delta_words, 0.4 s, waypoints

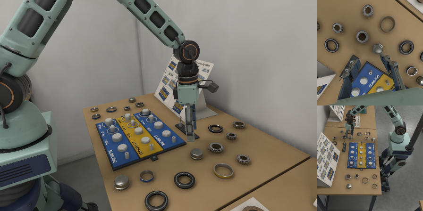R 99 364 586, 7 100 -1, -25 0 -97, 72. Base. Camera 435, -2 40 91, 100 6 0

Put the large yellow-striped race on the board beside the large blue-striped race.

R right 73 down 15 near 114 tipaway 1 cw 4 tipleft 4 B500500500
